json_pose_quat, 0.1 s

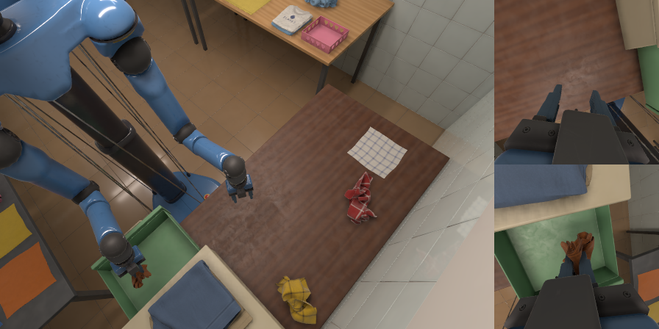R 417 -265 243, 17 -26 -95, -6 -97 25, 14. L 496 211 244, 14 -9 -99, -51 -86 0, 56. Base. Camera 791 60 1232, -35 24 -90, 70 71 -8
{"right": {"position": [0.417, -0.265, 0.243], "rotation": [0.129, 0.988, -0.017, 0.087], "gripper": 0.014}, "left": {"position": [0.496, 0.211, 0.244], "rotation": [0.024, 0.961, -0.265, 0.081], "gripper": 0.056}, "base": [0.000, 0.000, 0.000]}

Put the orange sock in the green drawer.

{"right": {"position": [0.416, -0.265, 0.243], "rotation": [0.131, 0.987, -0.019, 0.087], "gripper": 0.008}, "left": {"position": [0.495, 0.212, 0.245], "rotation": [0.025, 0.961, -0.265, 0.082]}, "base": [0.000, -0.022, -0.001]}
